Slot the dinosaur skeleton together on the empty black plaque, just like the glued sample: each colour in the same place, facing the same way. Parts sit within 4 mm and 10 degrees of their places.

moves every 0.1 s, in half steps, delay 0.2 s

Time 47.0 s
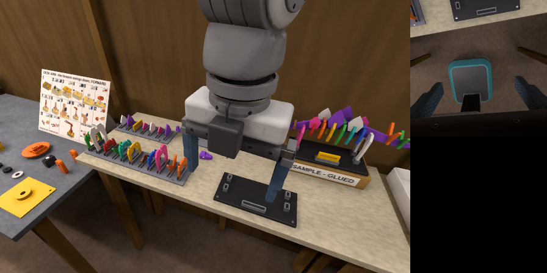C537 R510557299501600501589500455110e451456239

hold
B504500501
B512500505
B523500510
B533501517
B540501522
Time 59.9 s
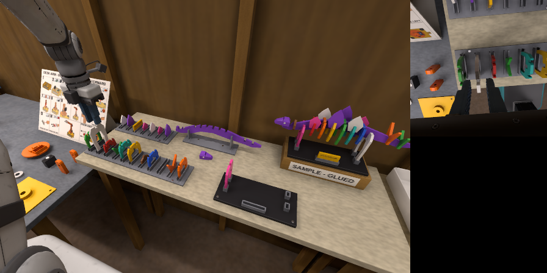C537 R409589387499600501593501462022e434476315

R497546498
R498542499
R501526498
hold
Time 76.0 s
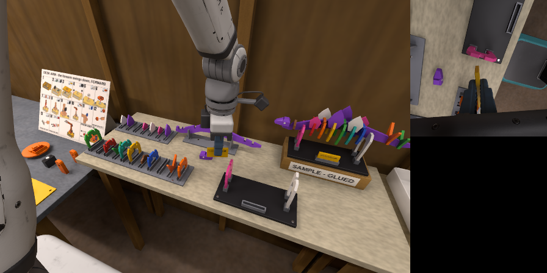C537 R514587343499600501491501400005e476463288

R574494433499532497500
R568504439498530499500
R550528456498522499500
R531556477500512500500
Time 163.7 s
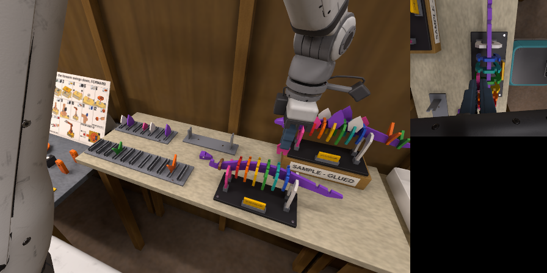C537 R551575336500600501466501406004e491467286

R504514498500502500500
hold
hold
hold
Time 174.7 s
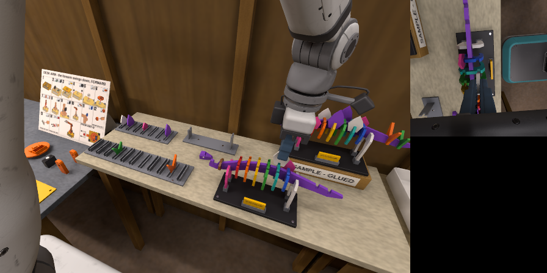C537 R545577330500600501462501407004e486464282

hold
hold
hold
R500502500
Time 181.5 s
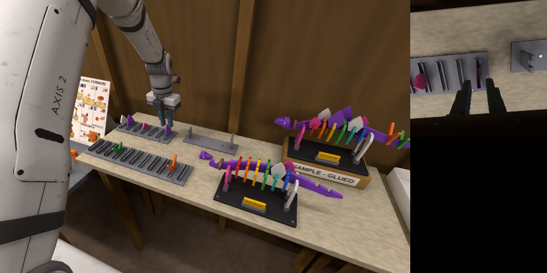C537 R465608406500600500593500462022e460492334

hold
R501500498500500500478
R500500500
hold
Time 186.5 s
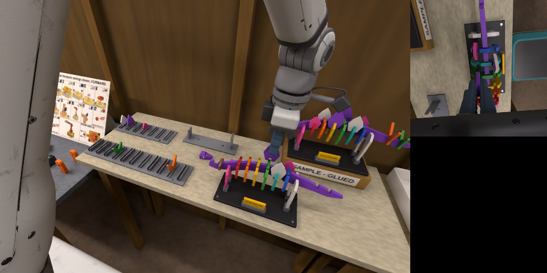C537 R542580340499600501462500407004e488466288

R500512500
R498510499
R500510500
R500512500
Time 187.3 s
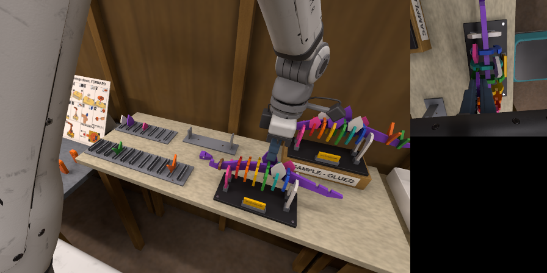C537 R542585340499600501462500407004e490468290

R500500500500500500514
R500500500500500500509
hold
hold
hold
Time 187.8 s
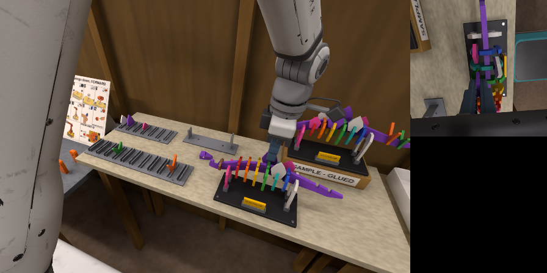C537 R542585340499600501462500407012e490468290

hold
R499472502
R495446504500498500509
R480444513500492500500
R462460526500486500500
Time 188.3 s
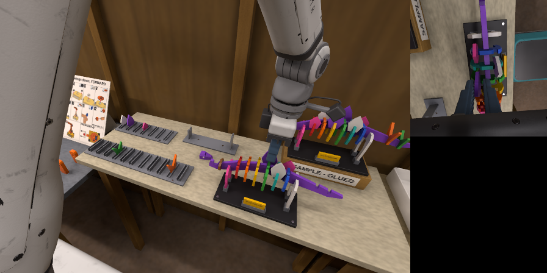C537 R542581340499600501462500407013e488466288

R441484543500478500500
R423504553500470500500
R415516559500468500500
R413518561502468501500
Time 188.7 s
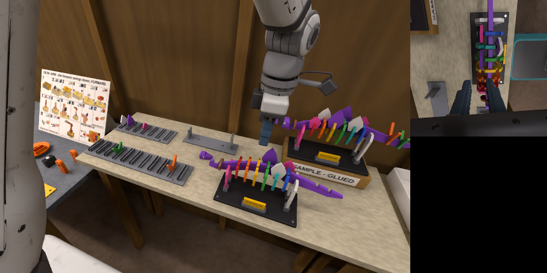C537 R532574347499600500475500403022e481464289

R415518559502466501500
R413516558502466501500
R412516560500468500500
R413516561500468500500
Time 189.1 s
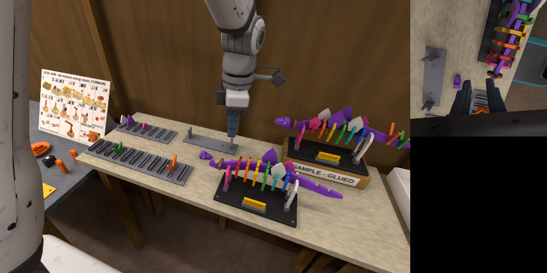C537 R514578360499600500499500400022e475465295

R413518561502468501500
R415516559502468501500
R415516559502468501500
R413516561502466501500
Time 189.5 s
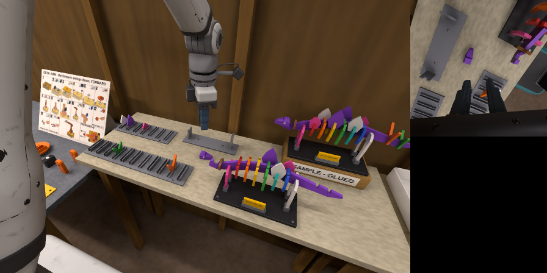C537 R495582373499600500523500403022e470468303

R413518561502466501500
R415518559500468500500
R415516559500468500500
R413516561502468501500
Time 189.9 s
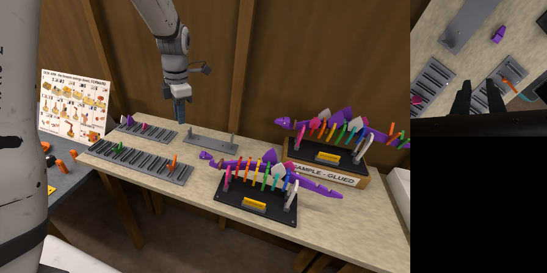C537 R476586386500600500547501412022e463473312

R413516561502468501500
R415516559502468501500
R415516559502466501500
R413516561500466500500
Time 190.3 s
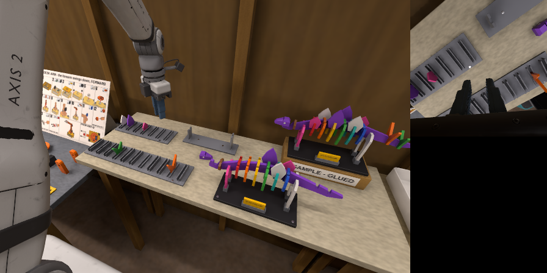C537 R458589399500600500566500425022e455480322

R412518560500468500500
R415518559502468501500
R416518558502468501500
R422520555502470501500
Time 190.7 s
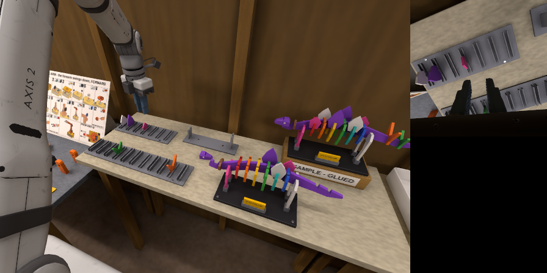C537 R439593412500600500583500444022e446490332

R440526542500478500500
R464530527500486500500
R484522511
R496512502
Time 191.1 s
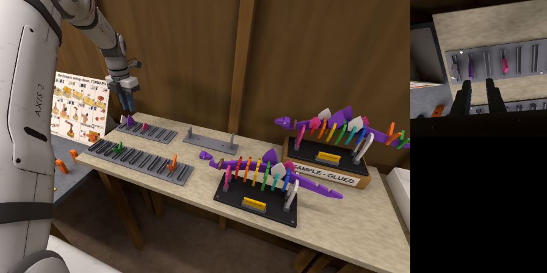C537 R424598422500600500592500461022e439501339

hold
hold
R500500500
hold
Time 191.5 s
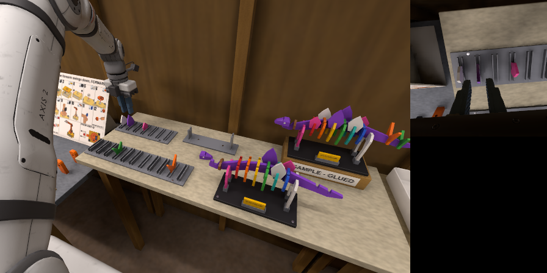C537 R423600423500600500593500462022e439502340

R500502500
R500518500
R498536499
R497548501
R499546502
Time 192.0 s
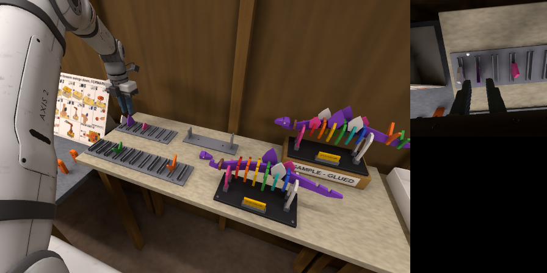C537 R423603422500600500593500462022e438503341

R500528500502500501500
hold
hold
R500500500500500500478
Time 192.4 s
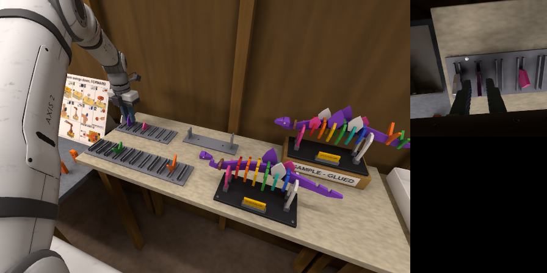C537 R423611423499600501593501462022e438506342

hold
hold
R500498500
hold
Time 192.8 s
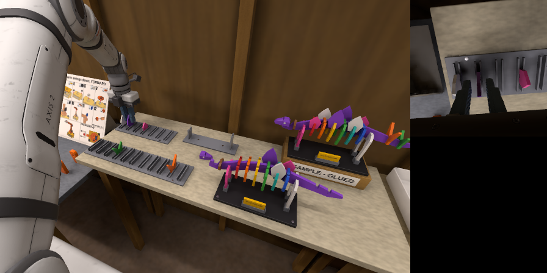C537 R423611423499600501593501462022e438506342

hold
hold
hold
hold
hold
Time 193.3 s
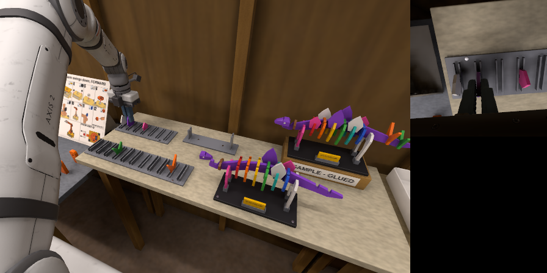C537 R423611423499600501593501462005e438506342

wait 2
R500478500
R501454498
R508434491500504500500
R521432482500508500500
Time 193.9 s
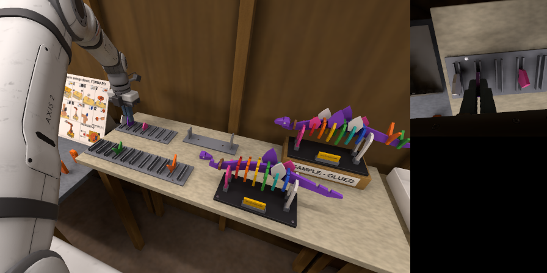C537 R423608423500600501592501462004e438504341

R544444464500518500500
R563462450500526500500
R577474440498530499500
R581480436497532501500
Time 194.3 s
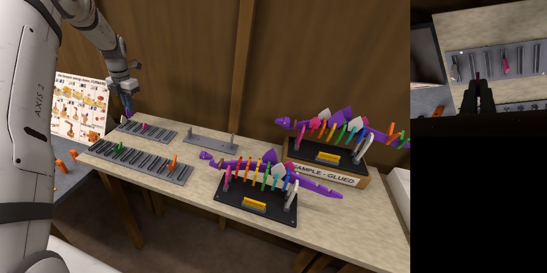C537 R429595417499600501588501453004e443492333

R584484432499534502500
R584482432500534500500
R584482432498534499500
R583482434498534499500
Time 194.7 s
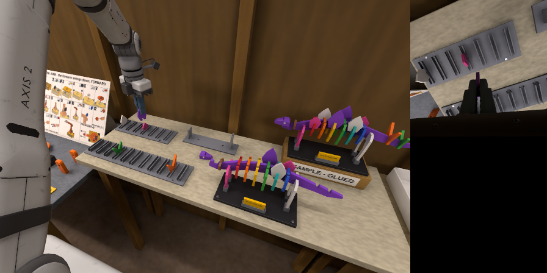C537 R447591404499600501575502433004e452481323

R583482434498534499500
R584482432498534499500
R584482432498534499500
R583482434498534499500
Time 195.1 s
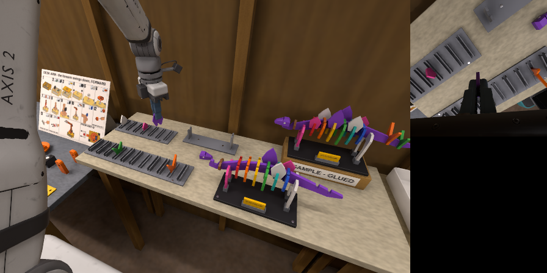C537 R465587389499600501555501417004e460473313

R583482434498534499500
R583482434498534499500
R583482434500534500500
R583482434500534500500
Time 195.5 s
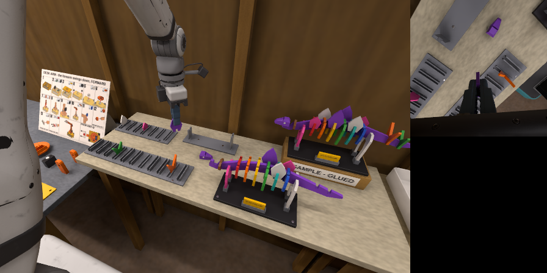C537 R483584375499600501532501405004e467467302

R583482434498534499500
R583484434498534499500
R584482435498532499500
R585482433498532499500
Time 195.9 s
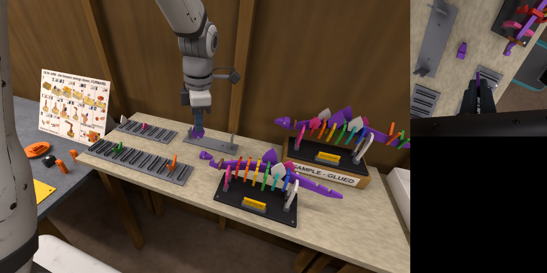C537 R501580361499600501507501400004e472463292

R583482434498534499500
R581484436498534499500
R580484437498532499500
R575488441498530499500
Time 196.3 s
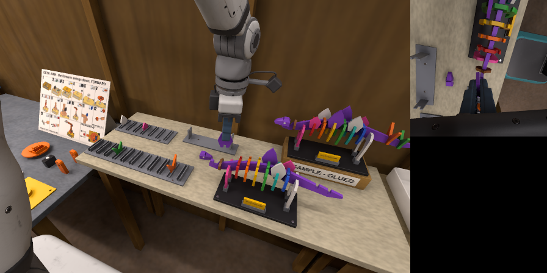C537 R519576347499600501482501402004e476462285

R557502456498524499500
R535516475498514499500
R515518491
R504510498
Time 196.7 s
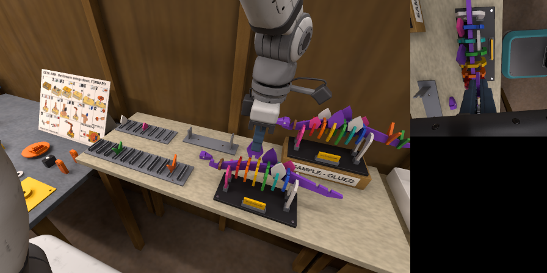C537 R533575335499600500463500407004e480462282

R500504500501500498500
hold
hold
hold
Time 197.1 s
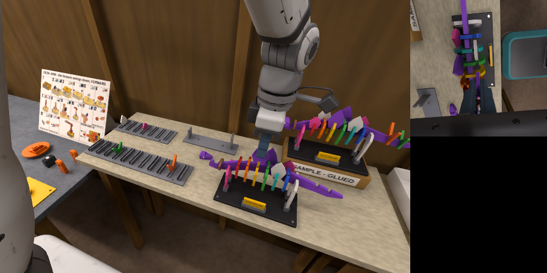C537 R534578335500600500462500407004e481462283

hold
R500502500
R501506498501500503500
R501510498
R500512500
R500512500
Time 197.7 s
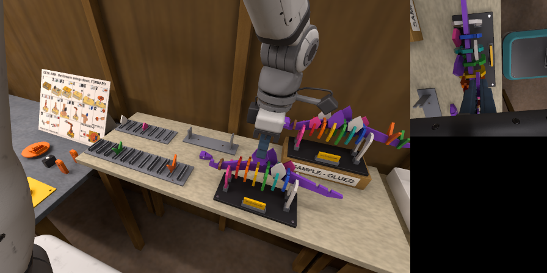C537 R534579335499600501462500407004e482463283

R500510500
R500510500
R500512500
R500512500
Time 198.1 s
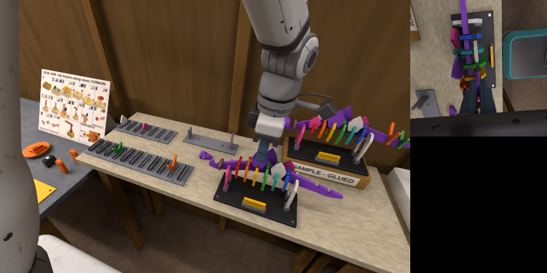C537 R534581335499600501462500407004e483464284

R500512500
R498510499
R498512499
R500508500
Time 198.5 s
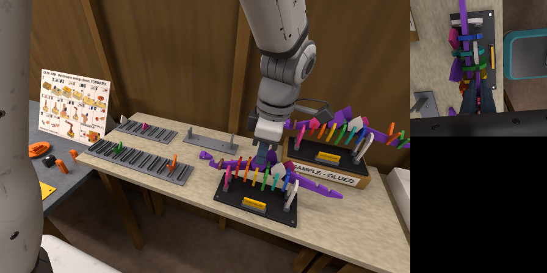C537 R534584335499600501462500407004e484464285

hold
R500500500
hold
hold
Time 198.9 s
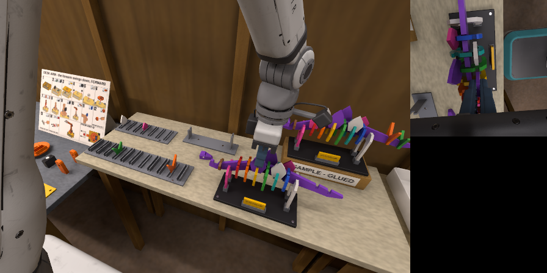C537 R534585335499600501462500407004e485465286

hold
R500500500500500500514
R500500500500500500509
hold
hold
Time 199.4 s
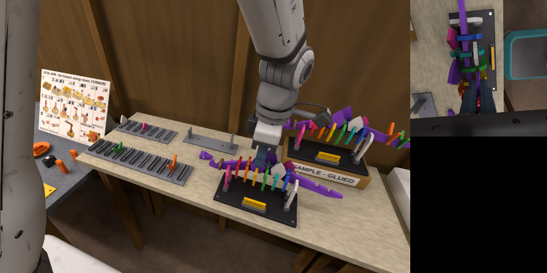C537 R534585335499600501462500407004e485465286

hold
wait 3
R500470500
R500440500500500500509
R493424503500498500500
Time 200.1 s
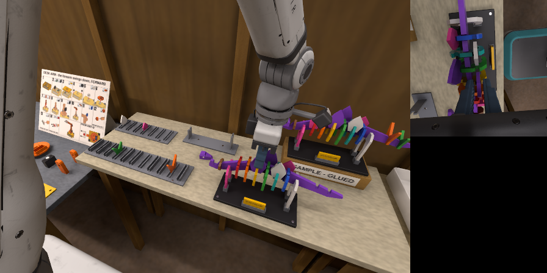C537 R534585335499600500462500407013e484464285

R486426510500494500500
R467452526500486500500
R446480539500480500500
R431506553500474500500
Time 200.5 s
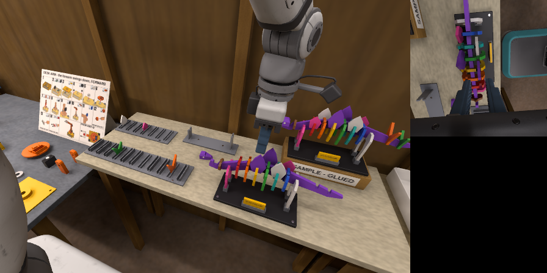C537 R532569337499600501465501406022e477461280

R422518562500470500500
R417522563502468501500
R416522565501468503500
R416524565502468501500
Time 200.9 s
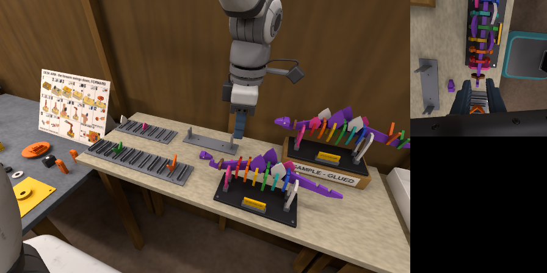C537 R516571348500600500485500401022e472461284

R416524565500468500500
R414522564500468500500
R416522565502470501500
R416524565502470501500
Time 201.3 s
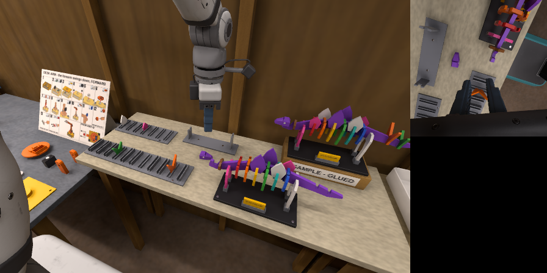C537 R498576362499600500509500400022e469463293

R417524566502468501500
R416522565502468501500
R416522565502468501500
R416522565502468501500
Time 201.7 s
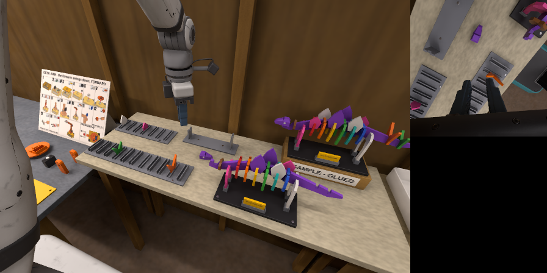C537 R480581376500600500532500405022e464467304

R416522565502468501500
R419522564502468501500
R419524564502468501500
R416524565500468500500
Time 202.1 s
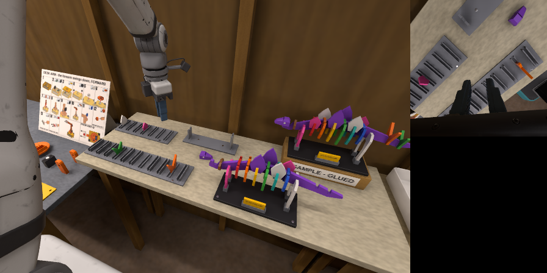C537 R462585390499600500553501415022e457474315

R416522565500468500500
R416522565502470501500
R417522563502470501500
R416522565502468501500
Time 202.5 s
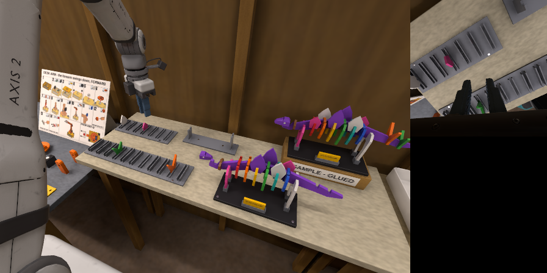C537 R444590404500600500572500430022e448484326

R416522565502468501500
R419524564502468501500
R423526560500470500500
R441532543500478500500
